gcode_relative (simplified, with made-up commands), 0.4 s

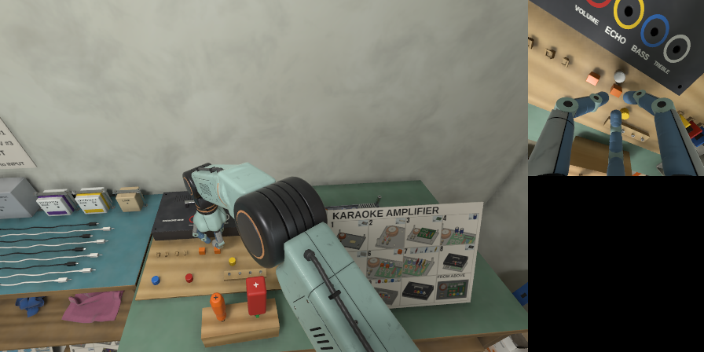R 540 357 75, -1 -1 -100, 8 -100 1, 25, tips 0 -21 146, 18 10 147, -18 10 147. Base. Camera 55 209 762, 75 -1 -66, -2 -100 0

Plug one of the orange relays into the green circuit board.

G91 G1 X-3.0 Y0.2 Z-34.0 A0.0 B0.0 C0.8 S25.9
